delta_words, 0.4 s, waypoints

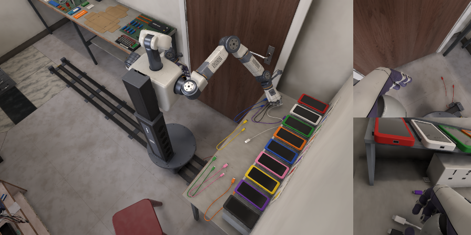R 552 1276 913, 36 93 12, 31 0 -95, 13, tips 17 27 107, 18 67 108, 6 43 74, -10 40 66, -21 39 60. L -78 1320 1237, 6 74 -67, -68 -46 -57, 96, tips 15 12 123, 21 -106 124, 4 -106 125, -13 -107 122, -28 -104 102. Base. Camera 2104, -9 84 54, 99 10 0

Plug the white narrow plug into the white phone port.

R left 5 down 25 near 13 tipaway 0 close 1t500502499i500497500m500500500r500500499l501500499 L right 0 B500500500
